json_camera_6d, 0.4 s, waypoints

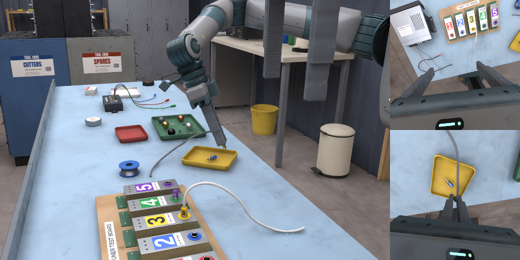R 71 26 1022, 39 89 24, 17 -32 93, 10. L 128 -69 502, 0 94 33, -18 -32 93, 128. Camera 417, 0 -94 -33
{"right": {"position": [0.071, 0.026, 1.022], "rotation": [-0.906, 0.321, 0.275, 0.168, -0.322, 0.932], "gripper": 0.010}, "left": {"position": [0.128, -0.069, 0.502], "rotation": [-0.984, 0.061, -0.168, -0.178, -0.323, 0.929], "gripper": 0.128}}

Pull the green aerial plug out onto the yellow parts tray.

{"right": {"position": [0.070, 0.042, 1.028], "rotation": [-0.907, 0.321, 0.274, 0.168, -0.322, 0.932], "gripper": 0.000}, "left": {"position": [0.128, -0.069, 0.502], "rotation": [-0.984, 0.060, -0.168, -0.178, -0.323, 0.929], "gripper": 0.128}}
